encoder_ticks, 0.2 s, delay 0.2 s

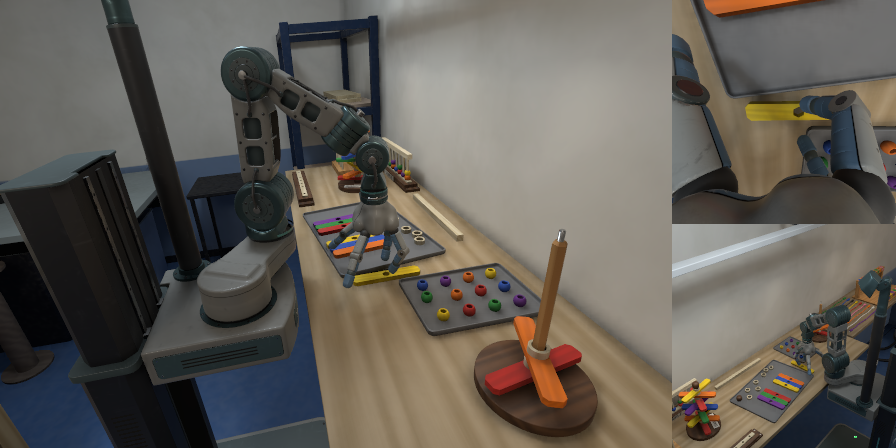R joints -60 77 -4 139 0 46 29, 378 72 50, 0 0 -100, 70 -71 0, 148, tips 0 -126 136, 41 0 158, 0 41 157, -125 0 136. Torso joints 590. Base. Camera 177 -643 498, 14 90 -42, 98 -19 -8
1362,2928,1999,3624,2048,2567,2373,148,0,-126,136,41,0,158,0,41,157,-125,0,136,590,0,0,2048

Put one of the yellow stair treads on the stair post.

1310,2984,2069,3609,2049,2512,2368,149,0,-126,135,42,0,159,0,41,157,-126,0,136,589,0,0,2048
